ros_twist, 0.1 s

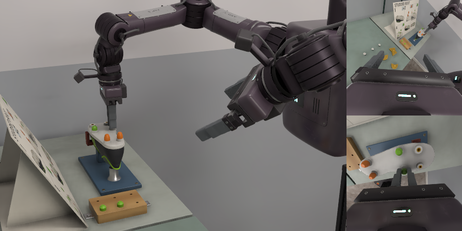R 508 -419 150, 0 0 -100, -6 -100 0, 16. L 457 204 377, 36 -75 -55, -72 -60 36, 110. Base. Camera 808 945 656, -32 -89 -33, -94 34 -1

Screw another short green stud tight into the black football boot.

right_twist: {linear: {x: -0.005, y: 0.003, z: -0.003}, angular: {x: 0.00, y: -0.02, z: -2.10}}
right_gripper: {position: 0.000}
left_twist: {linear: {x: 0.000, y: 0.000, z: 0.000}, angular: {x: 0.00, y: 0.00, z: 0.00}}
left_gripper: {position: 0.110}
cmd_vel: {linear: {x: 0.000, y: 0.000}, angular: {z: 0.00}}
